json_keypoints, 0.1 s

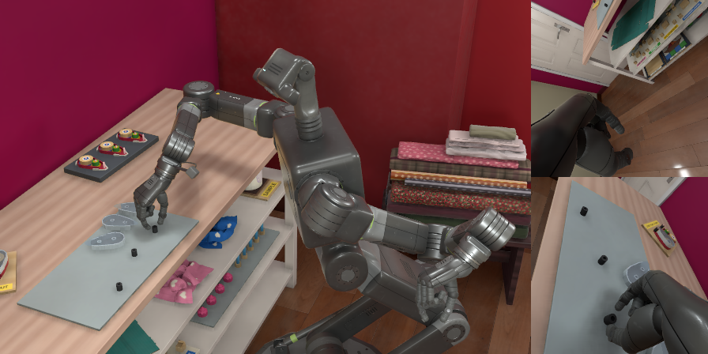R 461 -94 857, 0 0 -100, 89 46 0, 12, tips 15 28 124, 16 66 125, 6 43 74, -10 40 66, -22 39 60. L -121 464 921, 11 40 -91, -97 26 0, 12, tips 15 -27 124, 16 -65 126, 7 -44 74, -10 -40 66, -21 -39 59. Base. Camera 401 1533 1941, -13 -85 -51, -99 16 -1
{"right": {"points": [460.8, -94.1, 976.8, 446.7, -101.6, 856.8, 474.7, -87.2, 856.7], "thumb": [15.0, 27.9, 124.3], "index": [15.5, 65.6, 125.2], "middle": [6.2, 43.3, 74.2], "ring": [-9.8, 40.2, 66.2], "little": [-21.6, 39.2, 59.5]}, "left": {"points": [-133.6, 416.5, 1030.5, -136.4, 468.0, 921.0, -105.6, 459.8, 921.0], "thumb": [14.7, -27.5, 124.2], "index": [15.7, -65.1, 125.9], "middle": [6.7, -43.7, 73.8], "ring": [-9.7, -40.1, 65.8], "little": [-21.4, -38.9, 59.3]}, "base": [0.0, 0.0, 0.000]}

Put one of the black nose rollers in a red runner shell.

{"right": {"points": [461.3, -94.4, 968.6, 447.2, -102.0, 848.6, 475.2, -87.6, 848.6], "thumb": [15.1, 27.7, 124.3], "index": [15.4, 65.8, 125.2], "middle": [6.1, 43.7, 74.1], "ring": [-9.9, 40.2, 66.6], "little": [-21.5, 39.3, 59.5]}, "left": {"points": [-133.6, 416.6, 1030.5, -136.4, 468.1, 921.0, -105.6, 459.9, 921.0], "thumb": [14.8, -27.5, 124.1], "index": [15.6, -65.2, 125.9], "middle": [6.6, -43.7, 73.2], "ring": [-9.7, -40.1, 65.9], "little": [-20.8, -39.0, 58.7]}}
